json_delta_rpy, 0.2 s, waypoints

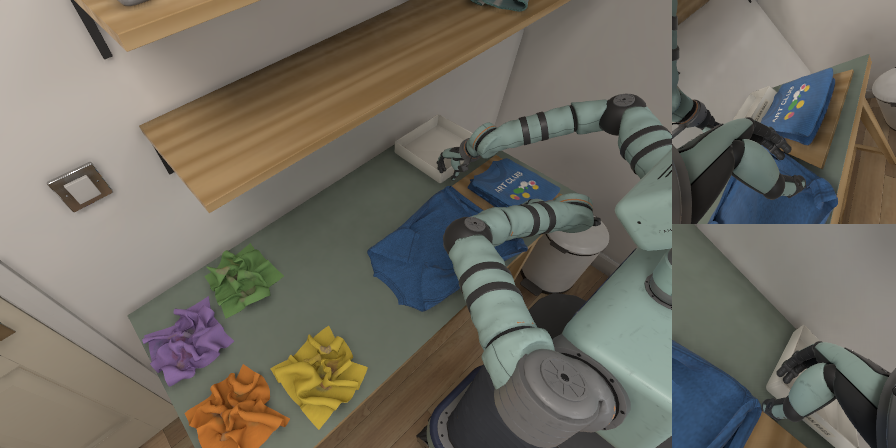R 615 -255 865, -4 0 -100, 100 -8 -4, 33, tips 13 17 105, 18 62 105, 4 62 105. L 336 -265 868, 4 -3 -100, -86 50 -5, 33, tips 13 -16 104, 18 -62 105, 4 -62 105. Base. Camera 127 509 1720, 52 -35 -78, -63 -78 -7

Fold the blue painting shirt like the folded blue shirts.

{"right": {"position": {"x": 0.5, "y": -0.9, "z": 11.5}, "rotation": {"roll": 0.4, "pitch": 0.1, "yaw": 0.7}, "thumb": {"thumb_x": 0.0, "thumb_y": 0.1, "thumb_z": 0.0}, "index": {"index_x": -0.3, "index_y": 0.3, "index_z": 0.4}, "middle": {"middle_x": -0.4, "middle_y": 0.3, "middle_z": -0.1}}, "left": {"position": {"x": 0.6, "y": -1.8, "z": 11.7}, "rotation": {"roll": 0.4, "pitch": 0.0, "yaw": 0.0}, "thumb": {"thumb_x": 0.0, "thumb_y": -0.1, "thumb_z": 0.0}, "index": {"index_x": 0.2, "index_y": -0.2, "index_z": -0.3}, "middle": {"middle_x": 0.2, "middle_y": -0.2, "middle_z": -0.3}}, "base": {"forward": -0.3, "left": 0.0, "turn_left": 0.0}}
